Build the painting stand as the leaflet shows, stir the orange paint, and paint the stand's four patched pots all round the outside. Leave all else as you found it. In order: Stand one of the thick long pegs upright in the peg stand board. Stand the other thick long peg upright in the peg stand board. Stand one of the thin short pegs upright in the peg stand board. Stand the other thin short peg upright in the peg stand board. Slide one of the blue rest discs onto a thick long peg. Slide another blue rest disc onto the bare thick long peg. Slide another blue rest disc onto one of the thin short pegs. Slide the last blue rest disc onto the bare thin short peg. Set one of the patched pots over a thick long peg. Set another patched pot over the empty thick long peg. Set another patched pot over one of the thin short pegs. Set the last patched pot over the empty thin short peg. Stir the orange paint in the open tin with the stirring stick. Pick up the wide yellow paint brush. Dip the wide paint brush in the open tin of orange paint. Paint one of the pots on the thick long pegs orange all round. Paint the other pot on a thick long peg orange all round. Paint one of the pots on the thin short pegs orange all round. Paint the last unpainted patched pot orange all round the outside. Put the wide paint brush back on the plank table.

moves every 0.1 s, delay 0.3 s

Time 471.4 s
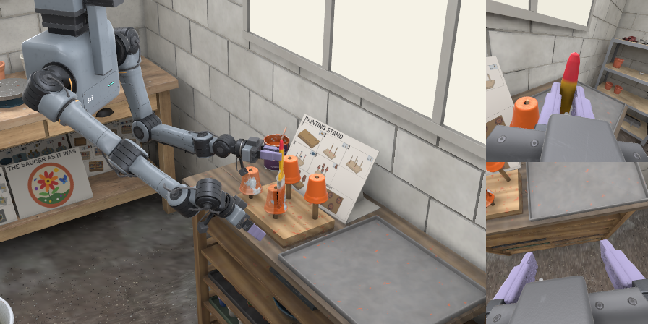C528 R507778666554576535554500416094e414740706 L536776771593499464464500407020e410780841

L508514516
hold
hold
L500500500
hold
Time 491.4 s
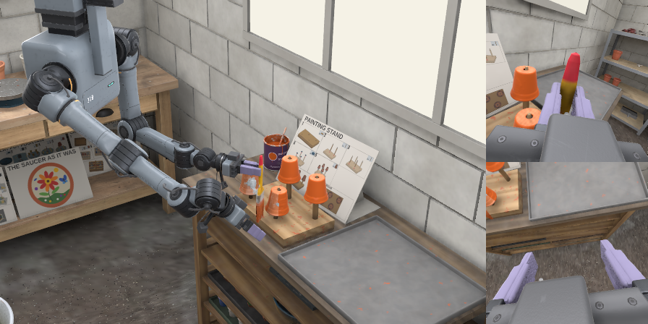C528 R506778666554576535554500416094e414740706 L518790773593502464464499407020e395783846

L507468504
L507467503
L503472500
L490496491
L479523482
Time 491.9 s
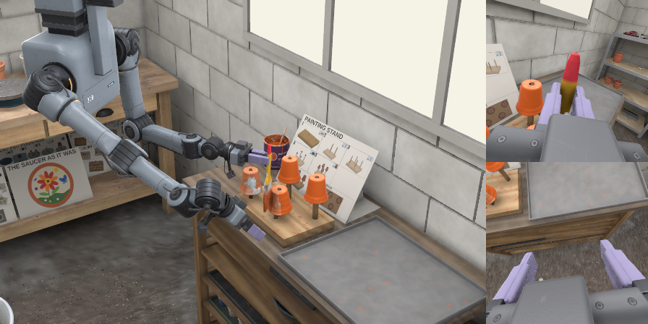C528 R507778666554576535554500416094e414740706 L525779776593502464464499407020e400783848

L483541480
L497543484
L510530499
L514514513
L510494514
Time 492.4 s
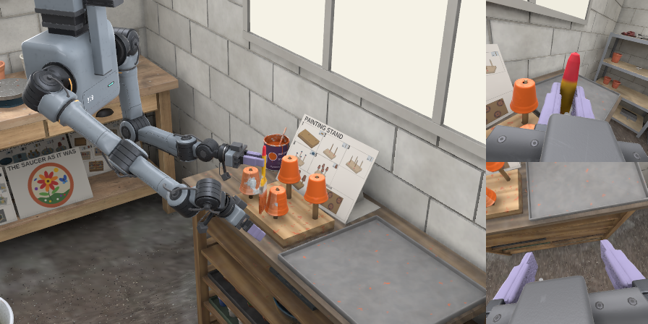C528 R506778666554576535554500416094e414740706 L519782771593501464464499407020e397783844

L505478507
L504470504e505500506
L505468505
L505468506
L503473502
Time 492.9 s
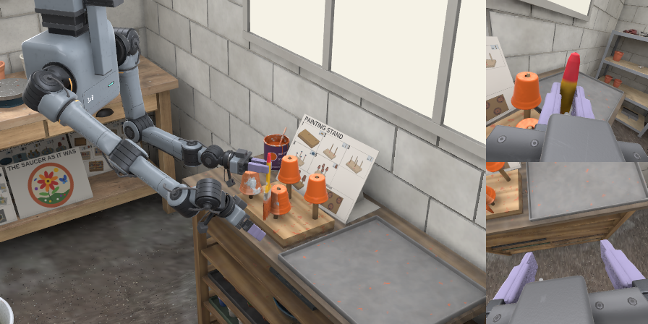C528 R507778666554576535554500416094e414740706 L524786773593502463463499407020e400783845

L496497489
L490523476
L496540475
L508542484
L512530502
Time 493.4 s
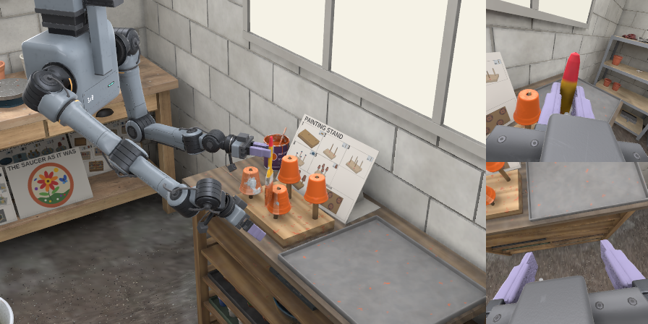C528 R507778666554576535554500416094e414740706 L525773773593502463463499407020e402782846

L508513515
L504494515
L502478508
L502470505
L502469507
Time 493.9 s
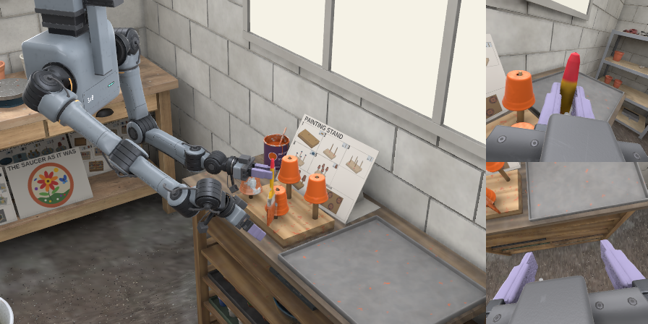C528 R507778666554576535554500416094e414740706 L527790769593501464464499407020e404782842

L502468507
L502473503
L502497489
L502524476
L505540477
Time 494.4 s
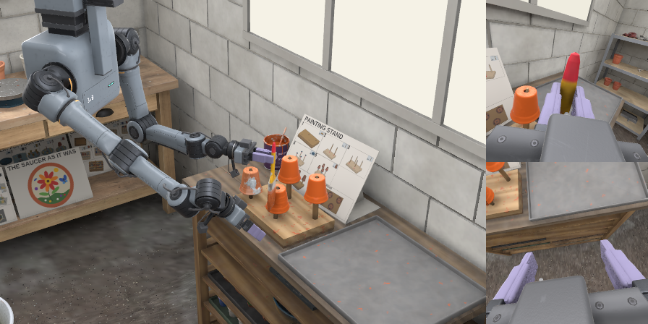C528 R507778666554576535554500416094e414740706 L528775773593502463463498407020e404782845

L509541487
L507526496
L502508499
hold
L500500500
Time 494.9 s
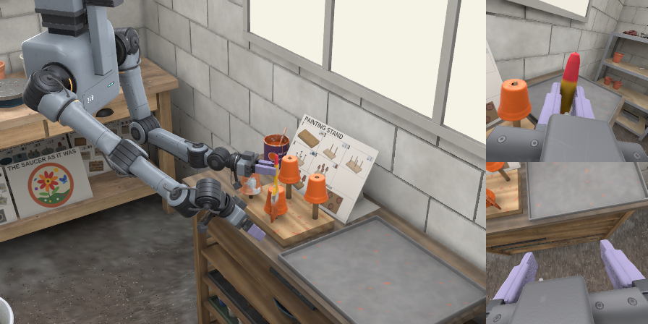C528 R507778666554576535554500416094e414740706 L531787765593501464464499407020e408780838

L500501502
L499504511
L498504520
L498493516
L499478508
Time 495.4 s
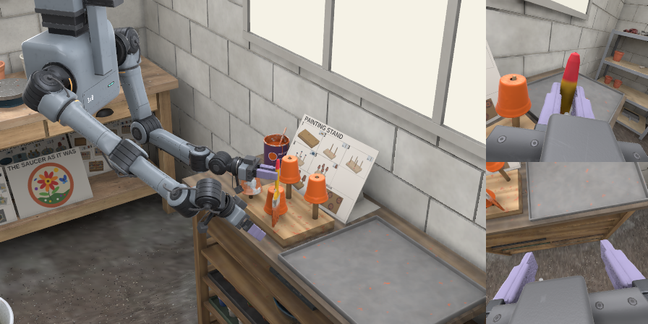C528 R507778666554576535554500416094e414740706 L531789765593501464464499407020e408780838

L500470505
L500469507
L500468507
L500469504
L501471495
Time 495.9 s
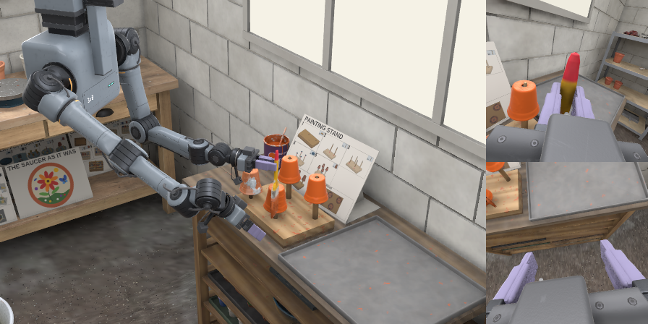C528 R507778666554576535554500416094e414740706 L531782771593502463463499407020e406781843

L503472487
L505469488500497502500
L506466498500495504500
L507469519500493504500
L507475539500492504500
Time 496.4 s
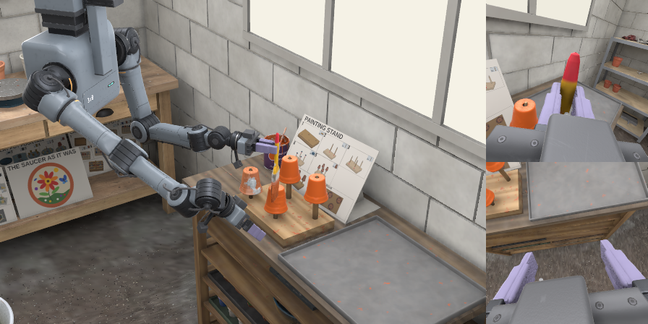C528 R507778666554576535554500416094e414740706 L531766770593502464464499407020e408781842

L506483549500493503500
L505488551500494503500
L503491551500495502500
L503493552501495501500
L502496553501495501500
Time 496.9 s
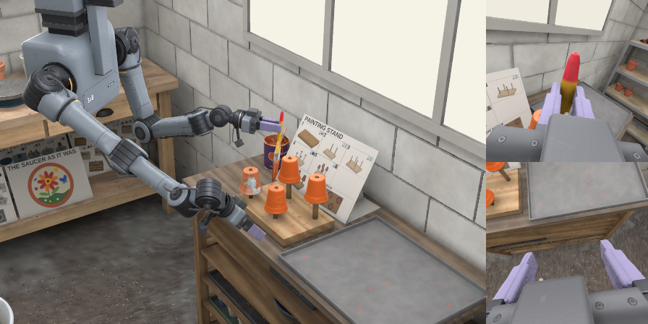C528 R507778666554576535554500416094e414740706 L535751784597509475475497403020e411780839

L502498553501495501500
L502500552501495500500
L501501552501495500500
L500503552501496500500e491499531
L500505553500496500500e490498531
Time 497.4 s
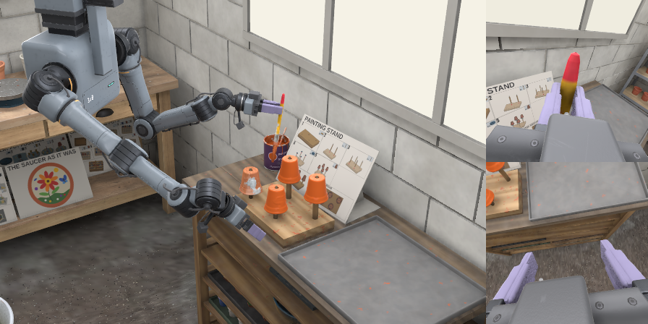C528 R507778666554576535554500416094e414740706 L536748813598512485485498401020e409782852

L500506553500495499500
L499507552501495499500
L499509551501495499500
L498510552501495499500
L498512551501495499500
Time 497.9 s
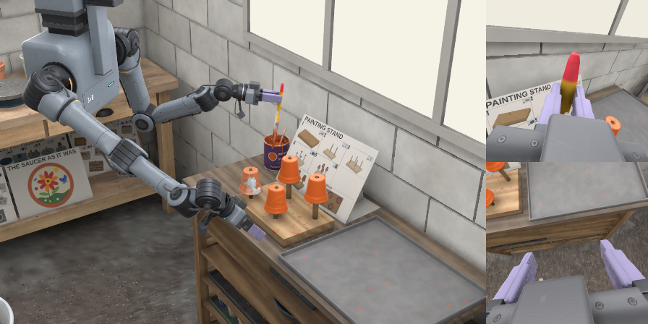C528 R507778666554576535554500416094e414740706 L537750842599512494494499400020e404781868

L497513551500495498500
L496515550500494498500
L496517549501493498500
L495519549501493497500
L494521548500493497500
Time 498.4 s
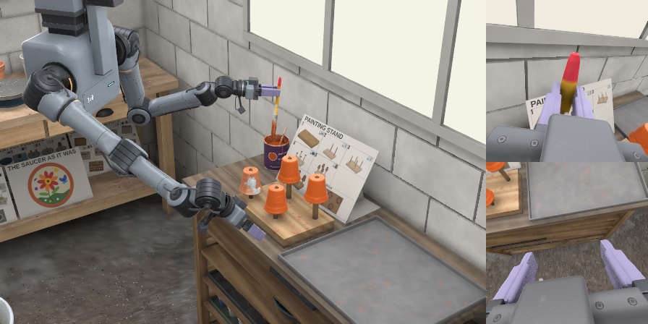C528 R507778666554576535554500416094e414740706 L537756871600509503503500400020e396779880

L493525544500493497500
L493527537500493497500
L495531523500495498500
L498534510499497499500
L500535503
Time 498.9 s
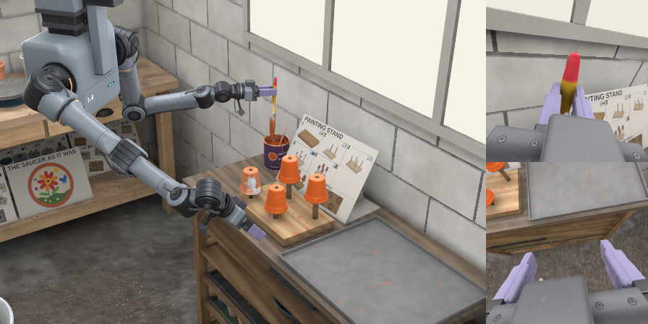C528 R507778666554576535554500416094e414740706 L534767897599504516516500401020e390778883

L500535500500500500500
L499532500
L499525499
L500514500
hold
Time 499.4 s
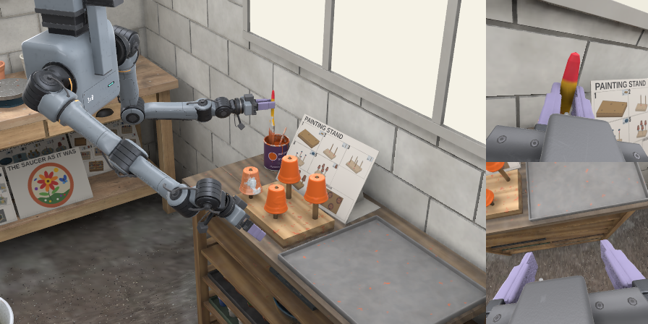C528 R507778666554576535554500416094e414740706 L533786904598502521521499402020e390779880

hold
hold
hold
hold
hold
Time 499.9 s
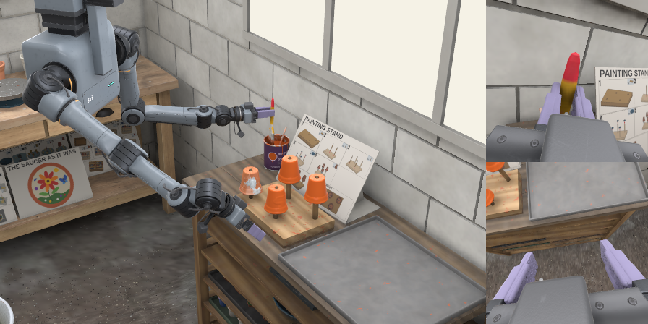C528 R507778666554576535554500416094e414740706 L533793904598502521521500402020e390780879

hold
L500489500
L501477500
L501468500501500499500
L500464499
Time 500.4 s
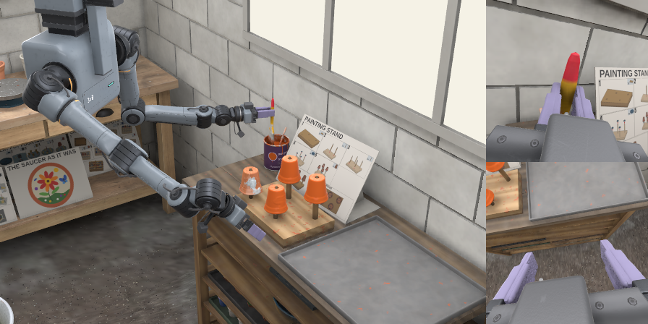C528 R507778666554576535554500416094e414740706 L533793904598502520521500402020e390779879

L499464496500501499500
L498466491500503499500
L494474475500508501500
L490482459499512502500
L489487450498514500500e486496508
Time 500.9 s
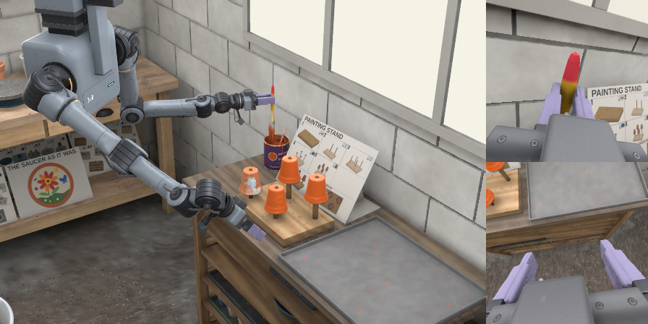C528 R507778666554576535554500416094e414740706 L533776903598501520520500402020e389779881

L490487447497514499500
L491487446496514498500
L492488446496514497500
L492489446496514496500
L492490446496513496500
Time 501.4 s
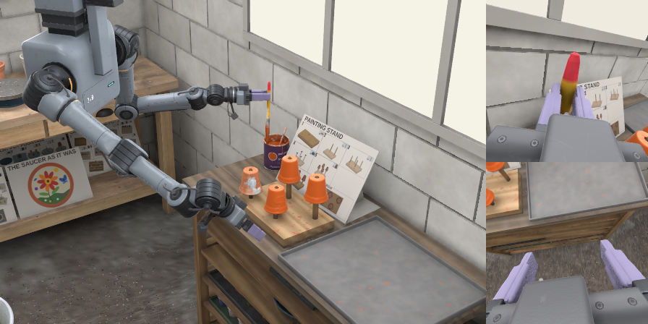C528 R507778666554576535554500416094e414740706 L527765881600502499499497400020e383777885

L492491445497512495500
L492492445497512495500
L490494446497513495500
L489496446498513495500
L488500446499512496500
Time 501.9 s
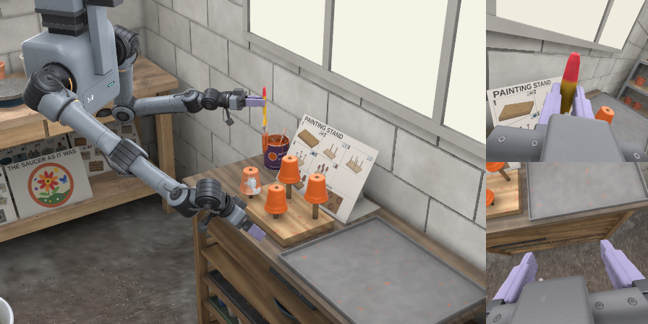C528 R507778666554576535554500416094e414740706 L522759851596494474474491404020e382778882

L486503446501512496500
L482508449503512498500
L479513452505512500500
L475522458508512503500
L474530466510511506500
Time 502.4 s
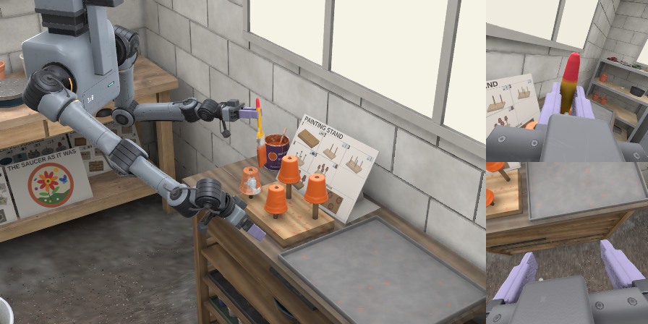C528 R507778666554576535554500416094e414740706 L515758821587486453451491413020e383780877

L480540478508507505500
L490547490504503503500
L496547498502502501500
L500540504
L504526516
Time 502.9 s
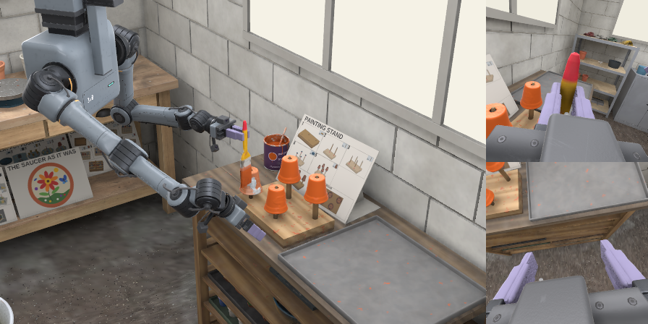C528 R507778666554576535554500416094e414740706 L503772800577498436436499423020e381779879

L506511524
L505493519
L503477509
L502470505
L502469507
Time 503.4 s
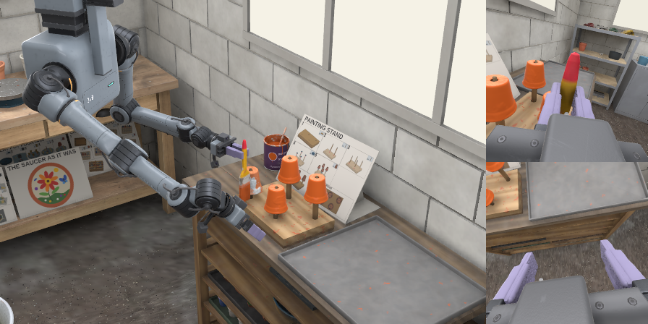C528 R507778666554576535554500416094e414740706 L503790805575500434434500425020e382778881

L502468507
L501473503
L501497489
L501524475
L505539477
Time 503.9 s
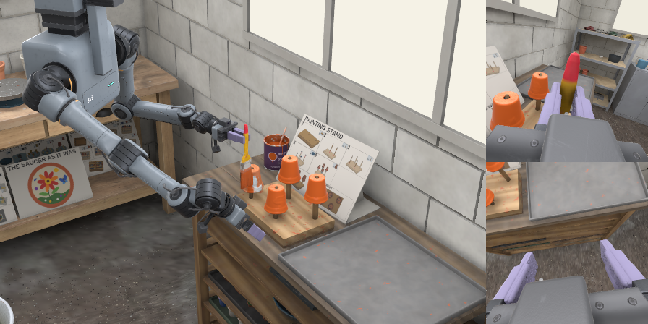C528 R507778666554576535554500416094e414740706 L504775809575500434434499425020e382777886

L509542490
L506531508
L499514519
L497494517
L499477508
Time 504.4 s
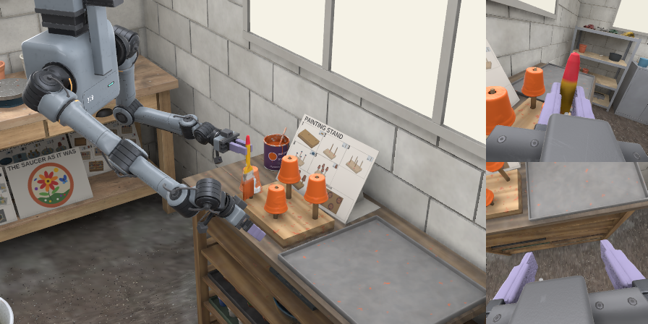C528 R507778666554576535554500416094e414740706 L507787802576499435435500424020e385779879

L500469505
L499469507
L499469507
L501473503
L507494493
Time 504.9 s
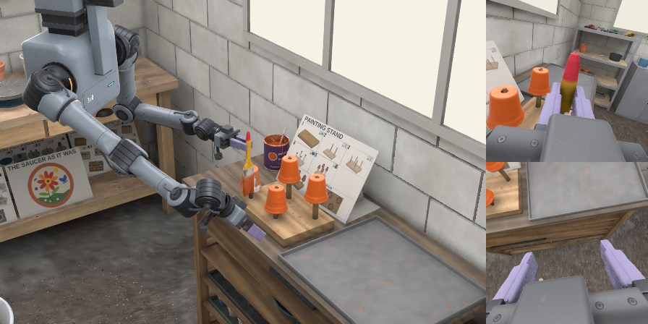C528 R507778666554576535554500416094e414740706 L506782808575500434434500425020e384777884

L513516484
L518528488
L521530499
L522528511
L519525517
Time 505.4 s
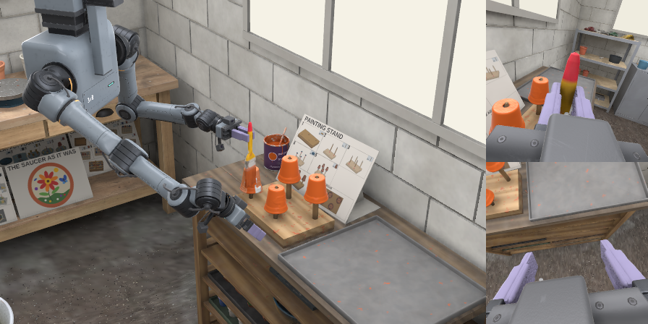C528 R507778666554576535554500416094e414740706 L509776806576500434434500424020e387778883

L503519520
L487511518
L487499511500499501500
L495486504
L498478502
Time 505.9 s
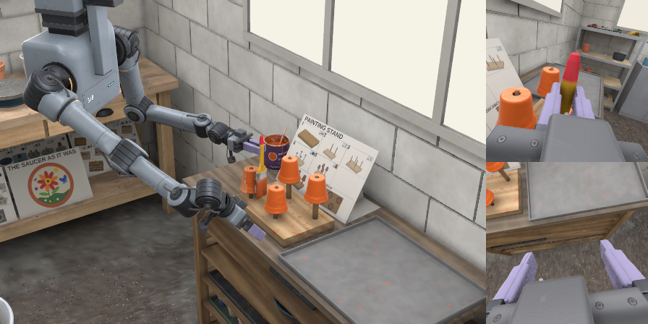C528 R507778666554576535554500416094e414740706 L518790812575499434434500425020e394778883

L496477504
L495476504
L496475503
L497475504
L499478504
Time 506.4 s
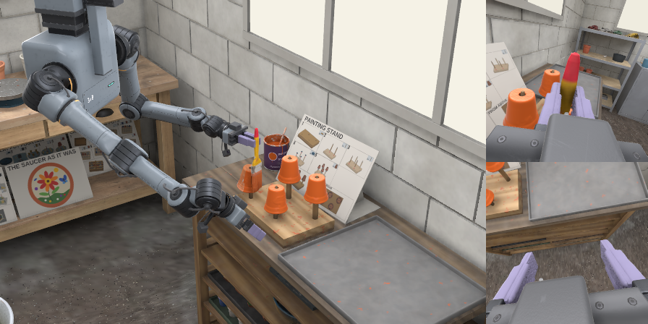C528 R507778666554576535554500416094e414740706 L514783815576500435435500424020e389777887

L512496503
L527515504
L530524507
L525528511
L516530518
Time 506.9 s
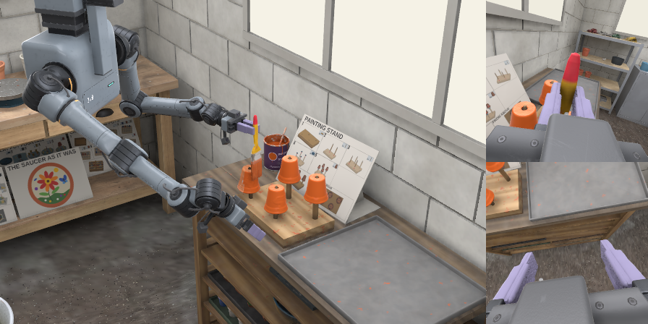C528 R507778666554576535554500416094e414740706 L515773817576500435435500424020e391775889

L509528523
L503517516
L501505505
hold
L500500500
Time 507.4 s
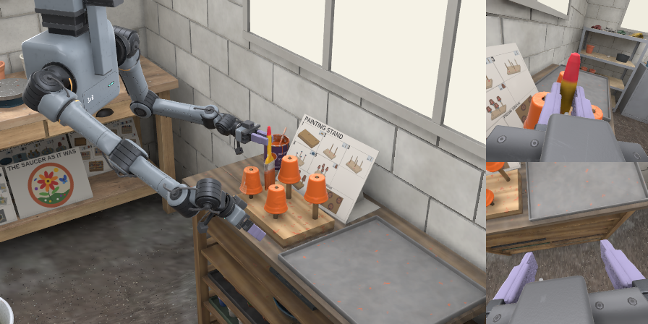C528 R507778666554576535554500416094e414740706 L526788825576500435435500424020e400775889

L498501500
L487504497
L477504495
L481492496
L492478498
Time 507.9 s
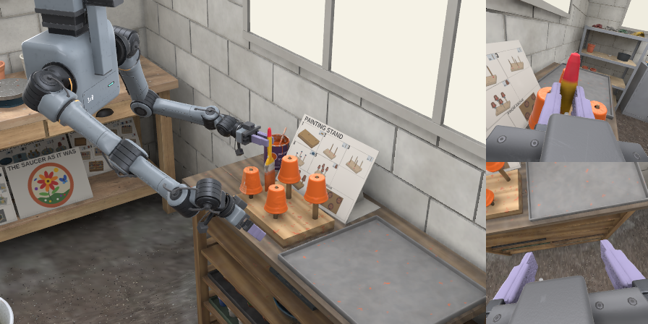C528 R507778666554576535554500416094e414740706 L526789826576500435435500424020e400775889

L496470499
L494469499
L493469499
L497473500
L513497505
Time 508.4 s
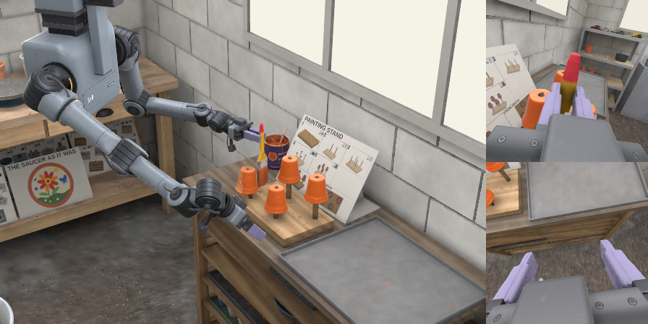C528 R507778666554576535554500416094e414740706 L519782825576500435435500424020e393775891

L525524511499501500500
L520538514
L506543513
L491532503
L483514492
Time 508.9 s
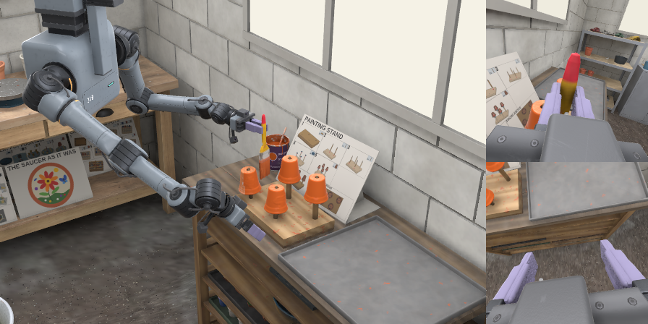C528 R507778666554576535554500416094e414740706 L523777827576500434434499424020e397774893

L487493491
L494477496
L496469498
L494469496
L494469496
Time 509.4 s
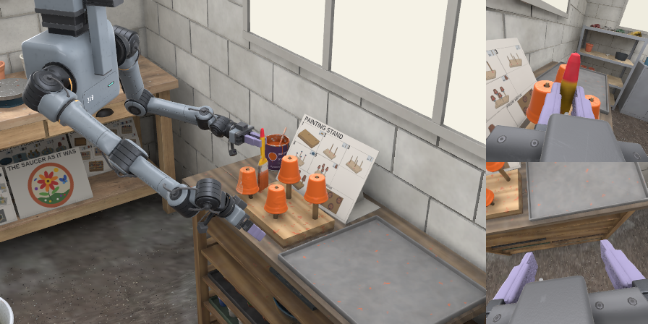C528 R507778666554576535554500416094e414740706 L519789827576500434434500424020e394774891

L498473499e499499501
L509498509
L517525519
L509539522
L496542517
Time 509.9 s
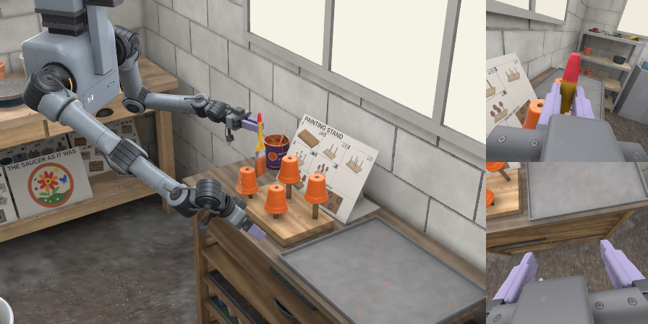C528 R507778666554576535554500416094e414740706 L517772826576500434434500424020e392773894

L488531502
L487513489
L492493488
L496478493
L497470496
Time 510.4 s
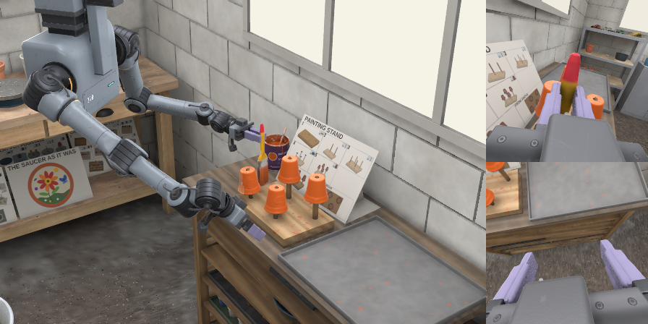C528 R507778666554576535554500416094e414740706 L519790834575500434434499425020e393773893

L496468495
L497468494
L498469496
L503471504
L508474513499499501500
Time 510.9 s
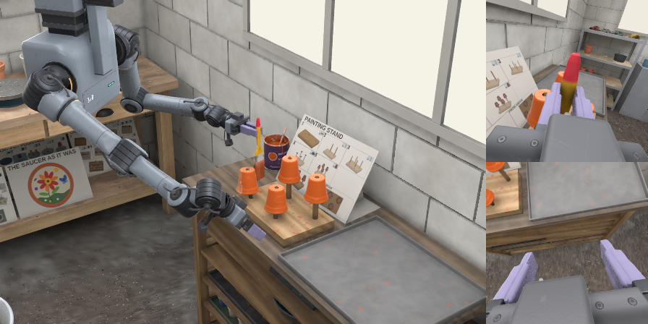C528 R507778666554576535554500416094e414740706 L516779829576500435435500424020e390773894

L515475524500496500500
L520477534500492499500
L519485542500487499500
L515495545500483500500
L511502547500481500500
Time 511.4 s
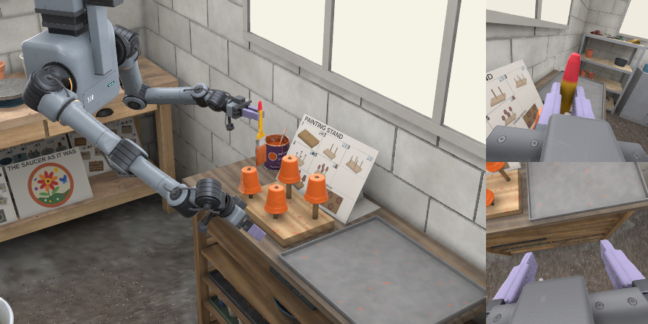C528 R507778666554576535554500416094e414740706 L519763834577500437437499423020e392771898

L510504548500481500500
L508507549500481500500
L508509550500481500500
L507511550500482500500
L506510550500482500500
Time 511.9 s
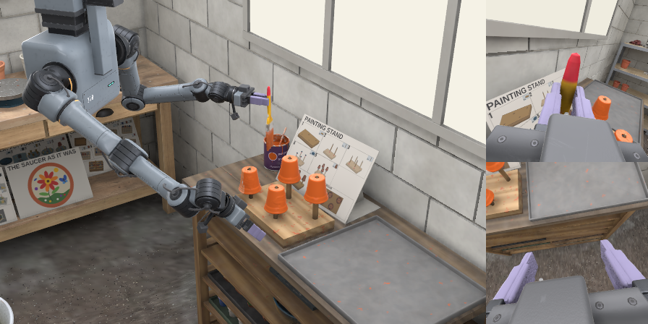C528 R507778666554576535554500416094e414740706 L528760859593500463463500407020e389772896

L505512550500481500500
L504512549500481500500
L503513546500482500500
L502515541500484500500
L501524525499490500500
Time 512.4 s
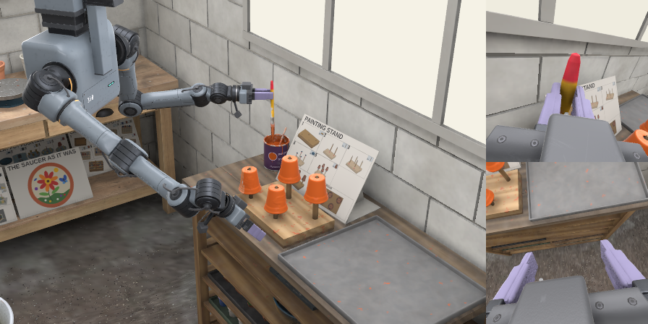C528 R507778666554576535554500416094e414740706 L532766887600500497497500400020e387775889

L500532508499495500500
L500536500
L500535499
L500531499
L500526499
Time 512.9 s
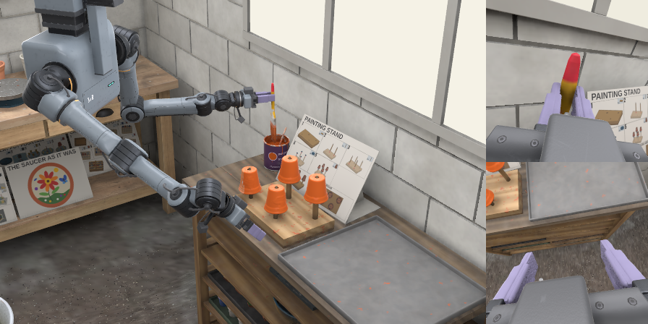C528 R507778666554576535554500416094e414740706 L533778904598500520520500402020e389778882

L500514500
L500504500
hold
L500500500
L500500500501500500500
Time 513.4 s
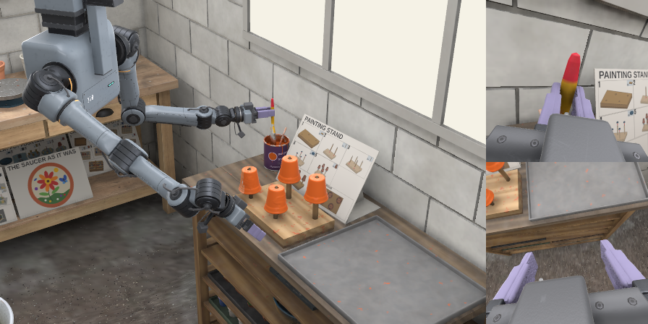C528 R507778666554576535554500416094e414740706 L533793904598500521521499402020e390780878

hold
hold
hold
L500490500
L500479500499500501500
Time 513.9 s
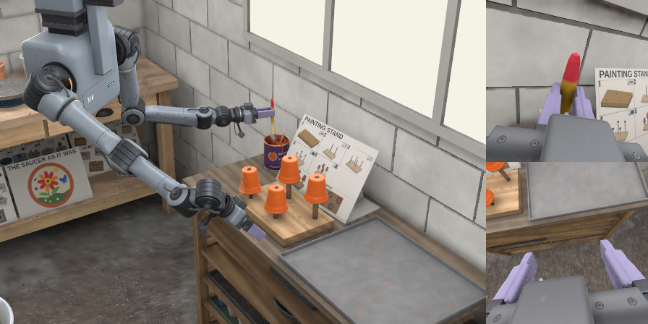C528 R507778666554576535554500416094e414740706 L533793904598500521521500402020e390779878

L501471501
L500467501500500501500
L500466500500501501500
L500468498499502502500
L499476491499507503500
